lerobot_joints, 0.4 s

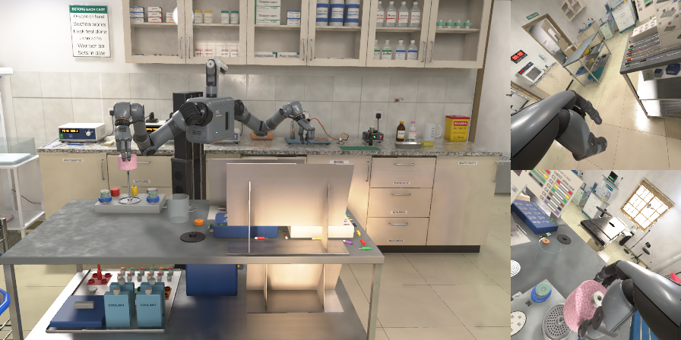R joints -47 19 92 129 68 -96 -1, 11 -646 254, 0 1 -100, 63 -77 -1, 72, tips 17 2 124, 28 91 125, 6 91 124, -14 43 56. L joints 10 57 0 130 56 -83 21, 520 286 222, 1 0 -100, -95 30 -1, 12, tips 17 -27 123, 25 -66 125, 6 -44 75, -13 -40 67. Torso joints 697. Base. Camera 1360 -2064 656, -43 87 -24, 89 45 2
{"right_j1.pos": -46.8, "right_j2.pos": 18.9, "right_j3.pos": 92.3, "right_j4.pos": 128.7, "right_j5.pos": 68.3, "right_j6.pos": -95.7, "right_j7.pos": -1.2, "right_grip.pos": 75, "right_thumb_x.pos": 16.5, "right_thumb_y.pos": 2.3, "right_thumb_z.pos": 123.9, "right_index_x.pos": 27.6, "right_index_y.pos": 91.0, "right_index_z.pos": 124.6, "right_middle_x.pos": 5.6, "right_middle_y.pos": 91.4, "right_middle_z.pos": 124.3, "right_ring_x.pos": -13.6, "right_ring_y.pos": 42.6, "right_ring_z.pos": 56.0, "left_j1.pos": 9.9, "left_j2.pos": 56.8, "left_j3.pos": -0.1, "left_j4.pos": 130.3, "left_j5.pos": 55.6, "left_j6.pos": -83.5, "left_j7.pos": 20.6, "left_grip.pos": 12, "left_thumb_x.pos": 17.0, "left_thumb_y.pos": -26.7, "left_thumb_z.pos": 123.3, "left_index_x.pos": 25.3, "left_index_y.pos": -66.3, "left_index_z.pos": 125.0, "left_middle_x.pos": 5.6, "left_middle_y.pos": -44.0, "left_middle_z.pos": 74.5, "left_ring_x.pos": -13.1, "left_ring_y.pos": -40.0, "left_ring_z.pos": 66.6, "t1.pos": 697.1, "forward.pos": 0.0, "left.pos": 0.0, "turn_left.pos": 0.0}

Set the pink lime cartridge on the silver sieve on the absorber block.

{"right_j1.pos": -46.2, "right_j2.pos": 17.1, "right_j3.pos": 90.9, "right_j4.pos": 129.0, "right_j5.pos": 66.9, "right_j6.pos": -94.4, "right_j7.pos": -2.3, "right_grip.pos": 60, "right_thumb_x.pos": 17.8, "right_thumb_y.pos": 21.0, "right_thumb_z.pos": 123.7, "right_index_x.pos": 26.8, "right_index_y.pos": 81.5, "right_index_z.pos": 125.5, "right_middle_x.pos": 5.6, "right_middle_y.pos": 83.5, "right_middle_z.pos": 123.5, "right_ring_x.pos": -13.4, "right_ring_y.pos": 42.7, "right_ring_z.pos": 55.9, "left_j1.pos": 9.8, "left_j2.pos": 56.8, "left_j3.pos": 0.0, "left_j4.pos": 130.3, "left_j5.pos": 55.6, "left_j6.pos": -83.4, "left_j7.pos": 20.5, "left_grip.pos": 13, "left_thumb_x.pos": 17.1, "left_thumb_y.pos": -26.5, "left_thumb_z.pos": 123.3, "left_index_x.pos": 25.5, "left_index_y.pos": -66.3, "left_index_z.pos": 125.0, "left_middle_x.pos": 5.6, "left_middle_y.pos": -43.8, "left_middle_z.pos": 74.1, "left_ring_x.pos": -13.3, "left_ring_y.pos": -40.0, "left_ring_z.pos": 66.0, "t1.pos": 697.1, "forward.pos": -0.3, "left.pos": 0.0, "turn_left.pos": 0.0}
